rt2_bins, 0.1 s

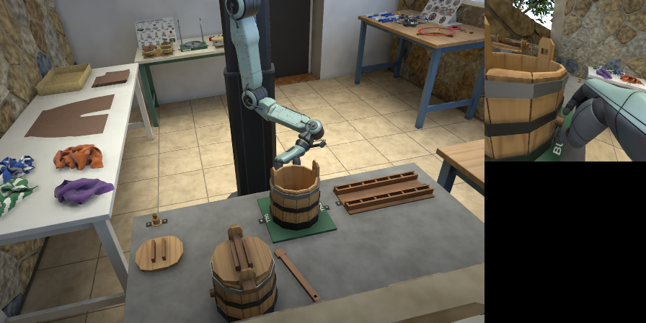R 482 141 70, 49 -12 -86, 23 -94 26, 20, tips 20 29 149, 20 83 150, 8 53 89, -13 48 80. Base. Camera 1584 55 935, -83 -7 -56, -3 100 -8

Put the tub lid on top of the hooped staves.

0 121 127 133 128 128 128 213 128 128 128 128 128 128 128 128 128 128 128 128 128 128 128
